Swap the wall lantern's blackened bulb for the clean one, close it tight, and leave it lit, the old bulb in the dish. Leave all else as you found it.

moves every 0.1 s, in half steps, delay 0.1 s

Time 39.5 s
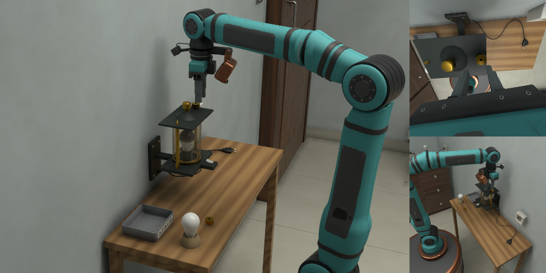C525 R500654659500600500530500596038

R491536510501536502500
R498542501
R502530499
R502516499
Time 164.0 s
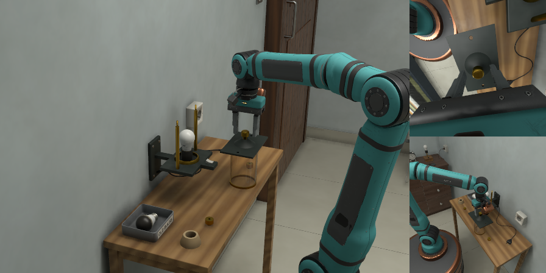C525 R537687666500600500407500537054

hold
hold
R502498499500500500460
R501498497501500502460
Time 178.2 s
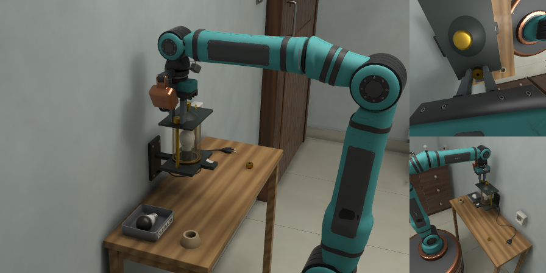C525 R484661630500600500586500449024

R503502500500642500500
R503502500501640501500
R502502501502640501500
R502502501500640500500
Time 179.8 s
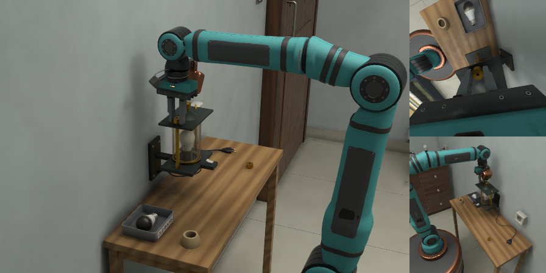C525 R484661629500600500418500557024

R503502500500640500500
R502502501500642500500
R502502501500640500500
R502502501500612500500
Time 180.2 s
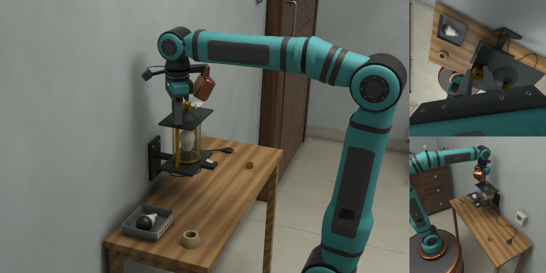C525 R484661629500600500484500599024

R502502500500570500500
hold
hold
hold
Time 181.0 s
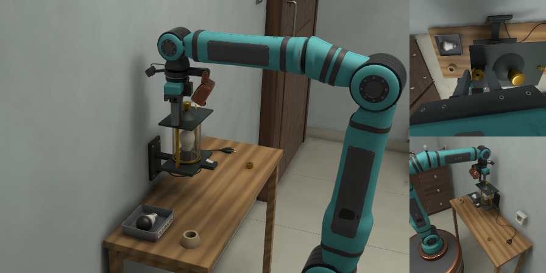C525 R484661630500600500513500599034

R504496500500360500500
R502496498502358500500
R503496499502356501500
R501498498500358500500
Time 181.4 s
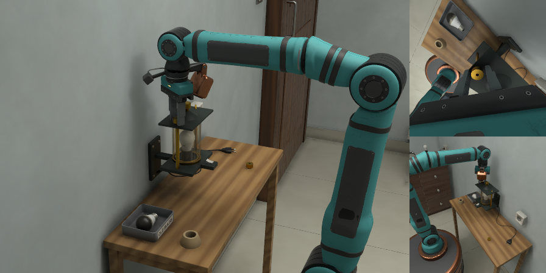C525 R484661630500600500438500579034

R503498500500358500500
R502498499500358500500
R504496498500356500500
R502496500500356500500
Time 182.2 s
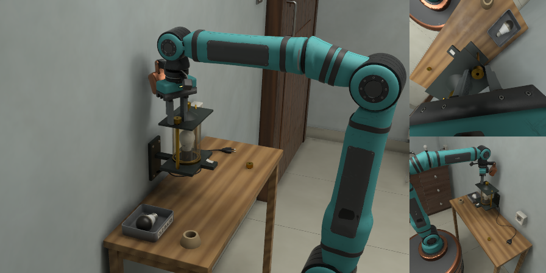C525 R484661630500600500427500432034

R502498499500358500500
R502496499500356500500
R502496499500356500500
R502496500500356500500
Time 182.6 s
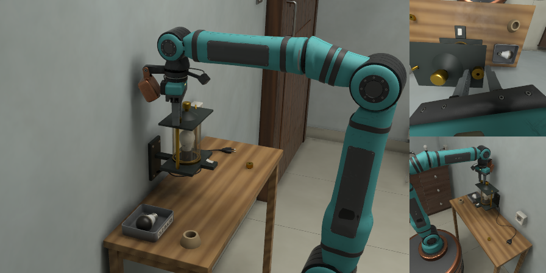C525 R484661630500600501500501400034

R502498498498358500500
R503498499498358499500
R503498499500356500500
R503498500500356500500
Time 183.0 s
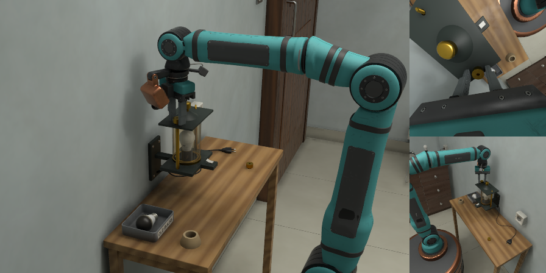C525 R484661630500600500573500432034

R502496499500356500500
R502496499500360500500
R502498500500394500500
R502498500500440500500
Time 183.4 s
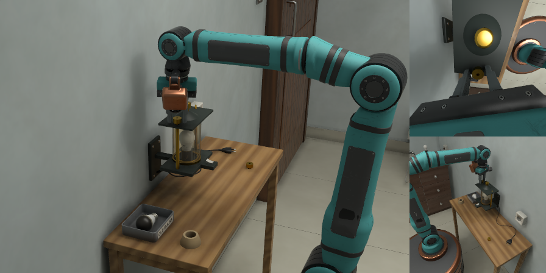C525 R484661630500600500600500507034

R502498498
hold
hold
R502498499500500500500
hold
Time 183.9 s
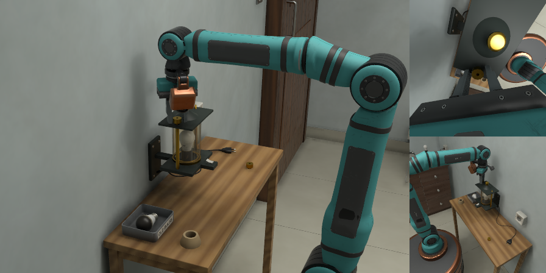C525 R484661630500600500597500524034

R502498499500502500466
R502498500500512500500
R502498500500534500500
R502498500500574500500
R502498500500610500500
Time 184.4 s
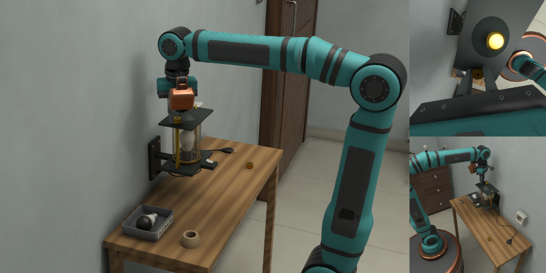C525 R484661630500600500598500518024

R502498500500632500500
R502498500500638500500
R502498499500640500500
R502498499500640500500
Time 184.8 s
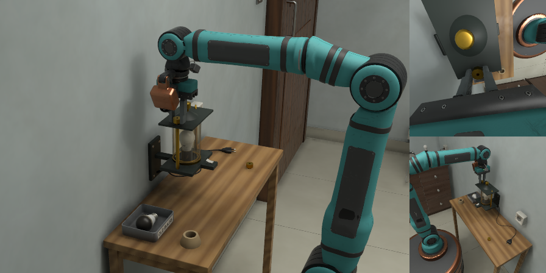C525 R484661630500600500588500453024

R502498499500642500500
R501498498500640500500
R500498500500642500500
R500498500499640502500
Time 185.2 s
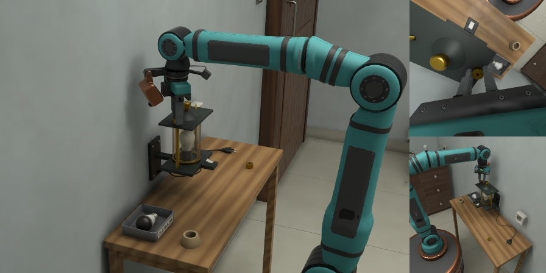C525 R484661630500600500526500403024

R500498500500642502500
R500498500500640502500
R500498500501642502500
R501498502501640502500
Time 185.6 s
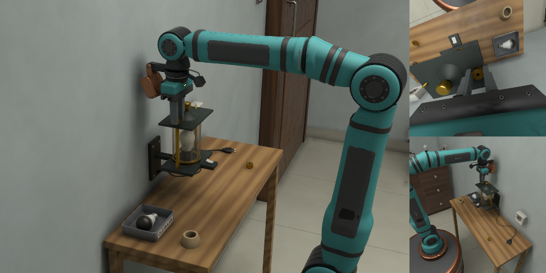C525 R484661629500600500448500415024

R501498501501640501500
R502498501502640501500
R502498501502642501500
R502498502502642500500
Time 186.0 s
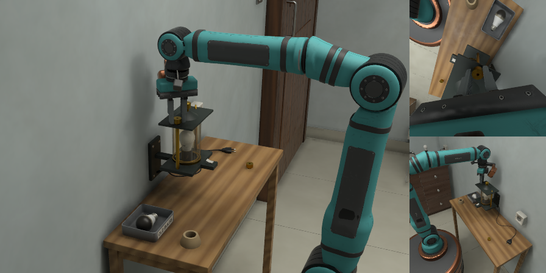C525 R484661629500600500402500479024

R502498502502642500500
R502498502500640500500
R503498501501640502500
R501498502501640502500
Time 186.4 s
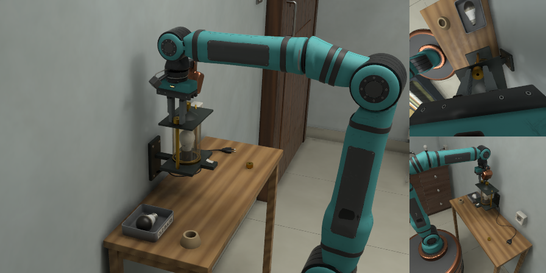C525 R484661629500600500417500556024

R501498501501642501500
R502498501500642500500
R502498501500632500500
R502498500500592500500
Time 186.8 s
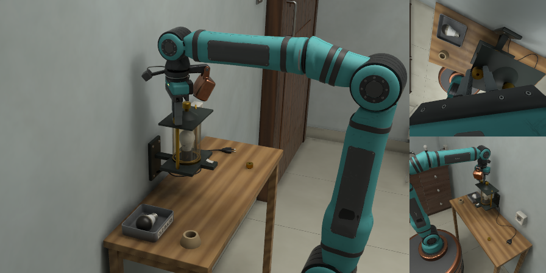C525 R484661629500600500484500599024

hold
hold
hold
hold
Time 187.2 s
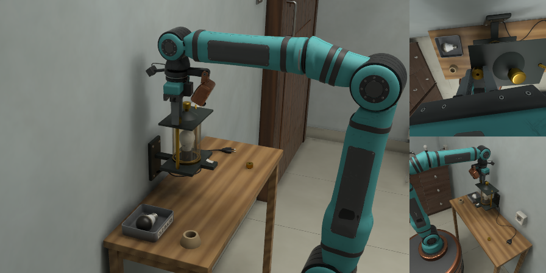C525 R484661629500600500524500597024

R502498501502454500510
R502498501502408500500
R502498502502372500500
R502498498500360500500
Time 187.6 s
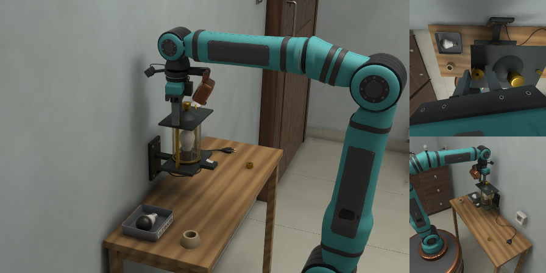C525 R484661630500600500504500600034

R502498498500358500500
R503498499500356500500
R503498499500356500500
R501498499500356500500
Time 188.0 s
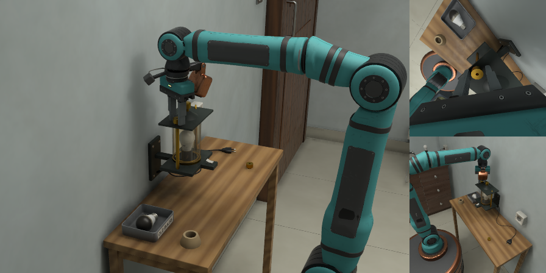C525 R484661630500600500431500572034

R502498499500358500500
R502498499500358500500
R504498499500358500500
R502498498500356500500
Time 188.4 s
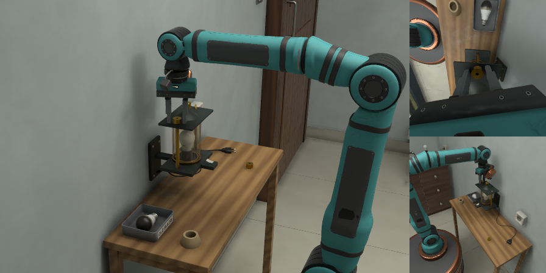C525 R484661630500600500400500498034

R502498499502356500500
R503498499502356501500
R503496500500358500500
R502496499500358500500
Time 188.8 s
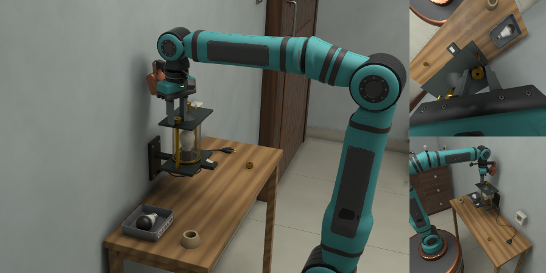C525 R484661630500600501434501425034

R502498499498356501500
R502498499498356501500
R504498500500356500500
R502498500500358500500
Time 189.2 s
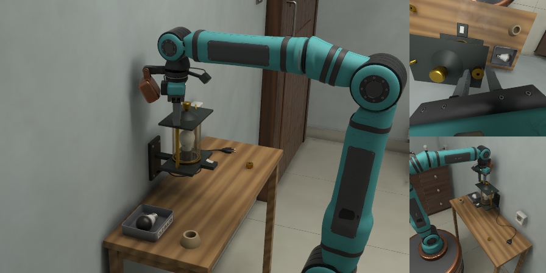C525 R484661630500600500510500401034

R503498499500358500500
R501498498500358500500
R501498498500356500500
R502498499500356500500
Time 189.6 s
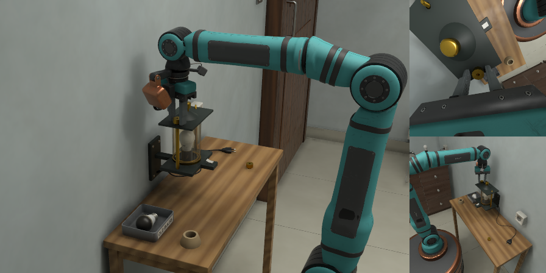C525 R484661630500600500580500440034

R502498499500360500500
R502498500500394500500
R502498500500438498500
hold
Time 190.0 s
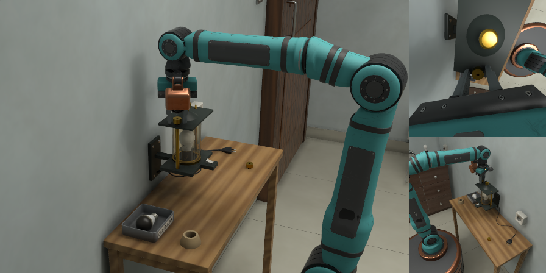C525 R484661630499600500599501514034

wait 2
R502496499
hold
R502498499500502500466
R502498499500508500500
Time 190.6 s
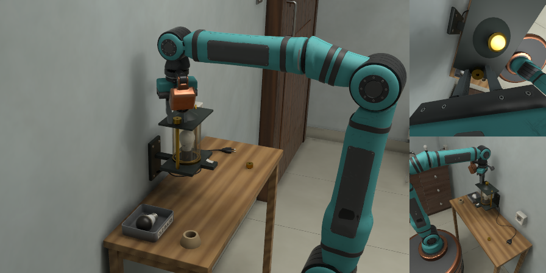C525 R484661630500600500597500524034

R502498499500520502500
R502498499501554502500
R502498498502592500500
R502498498500622500500
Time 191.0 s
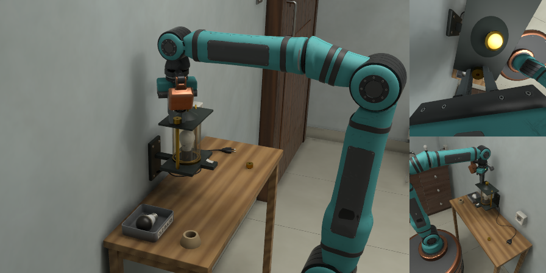C525 R484661630500600500599500514024

R502498498500636502500
R502498500500640502500
R502498499501642502500
R502498499501642502500
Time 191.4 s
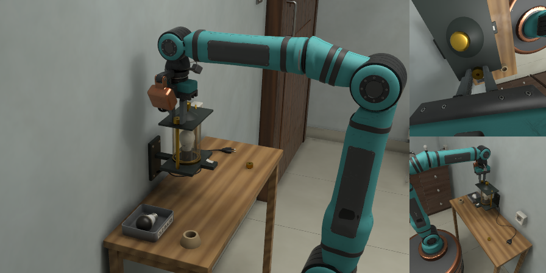C525 R484661630500600500583500444024

R501498499501640501500
R500498500502640501500
R500498500501640503500
R500498500502642502500
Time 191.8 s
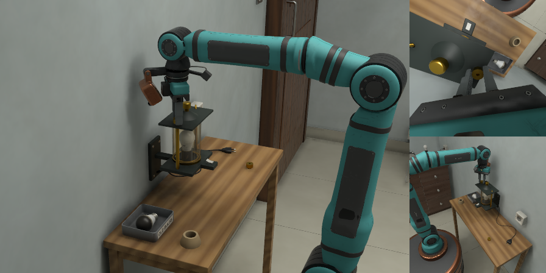C525 R485661630500600500516500401024

R500498500502642502500
R500498500500642502500
R500498500501640502500
R501498502501640502500
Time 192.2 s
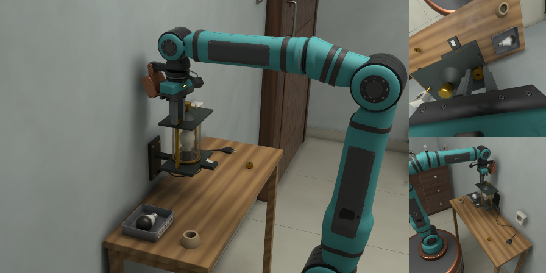C525 R485661629500600500439500420024

R502498501502640501500
R501498503502642501500
R501498503502642501500
R502498502502642500500
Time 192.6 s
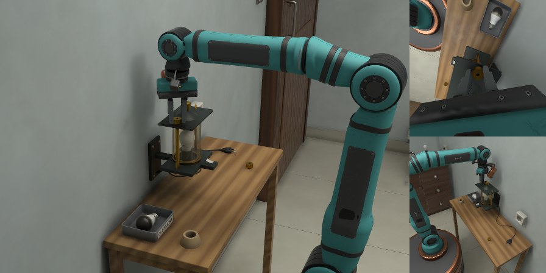C525 R484661629500600500401500489024

R502498502502640500500
R502498501500640500500
R503498501500640500500
R503500503500642500500
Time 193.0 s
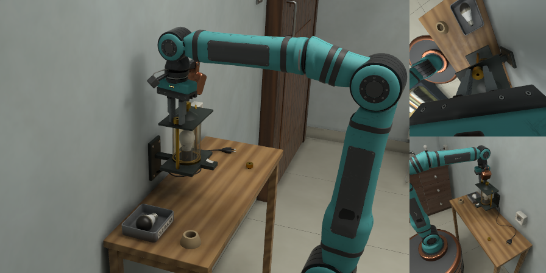C525 R484661629500600500424500565024

R503500502500642500500
R504500502500640500500
R504500501500612500500
R504498500500568500500
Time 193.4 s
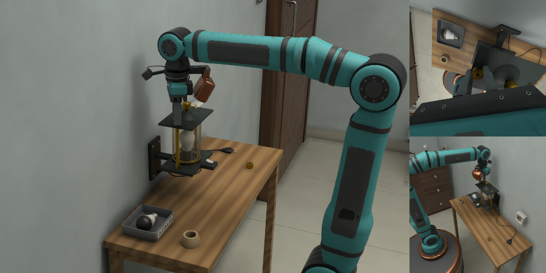C525 R484661629500600500504500600024

hold
R504498501500508500500
hold
hold
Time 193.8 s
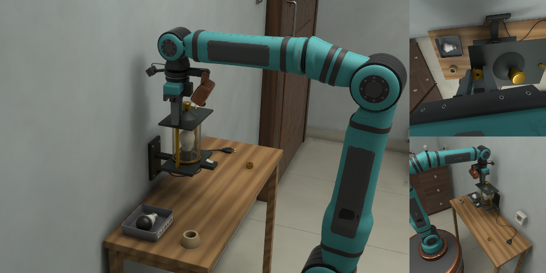C525 R484661630500600500524500597024

R504498501500454500510
R504498499500408500500
R502498500500370500500
R500498498502358500500
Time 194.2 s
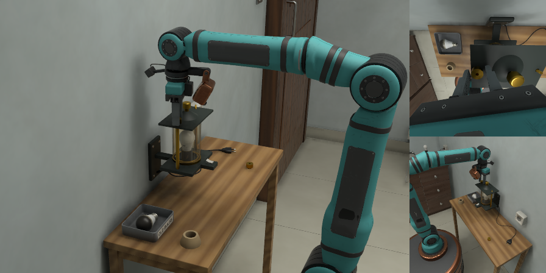C525 R484661630500600500505500600034

R500498498502356500500
R503498499502356501500
R503498499500358500500
R503498500500358500500
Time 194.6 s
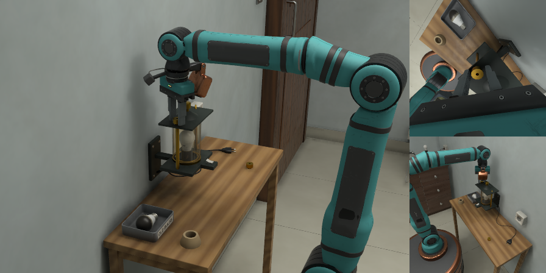C525 R484661630500600500431500572034

R502498499500358500500
R502498499500356500500
R502498500502356500500
R502498498502356500500
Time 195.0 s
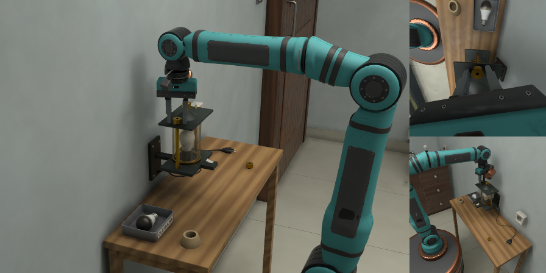C525 R484661630500600500400500498034

R502498499500358500500
R503498499500358500500
R503498500500358500500
R503498500500356500500
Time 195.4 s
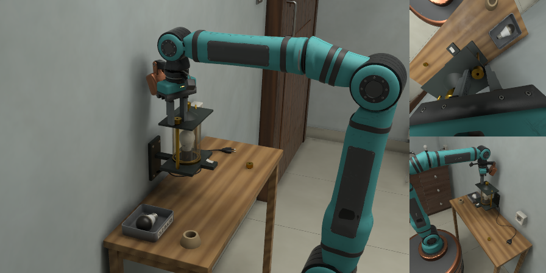C525 R484661630500600500434500425034

R502498499500356500500
R502498499500356500500
R502498500500356500500
R502496498500358500500
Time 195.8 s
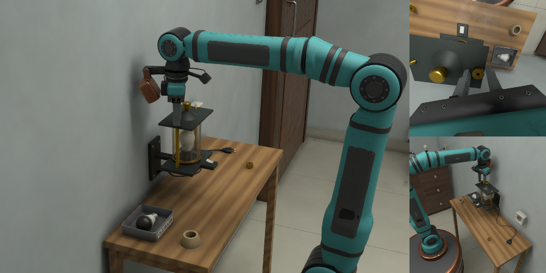C525 R484661630500600501510501401034

R503496499500358500500
R503498499500358500500
R503498500498356499500
R502498499499356498500
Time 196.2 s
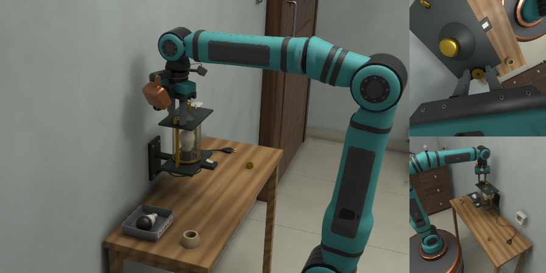C525 R484661630500600501580501440034

R502498499499360498500
R502498500500394500500
R502498500500438500500
hold
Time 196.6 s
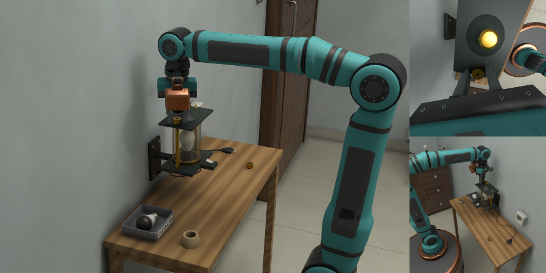C525 R484661630500600500599500514034

hold
hold
hold
R502498499500510500466
